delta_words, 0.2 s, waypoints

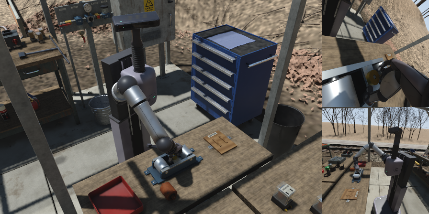R 23 946 871, 1 100 -2, 55 1 83, 28, tips 13 11 91, 13 67 92, 5 37 62, -8 34 55. Base. Camera 1870, -3 59 81, 100 4 0

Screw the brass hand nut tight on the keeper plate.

R left 2 away 2 ccw 36 close 1t500500500i500500500m500500499r500500500 B500500500
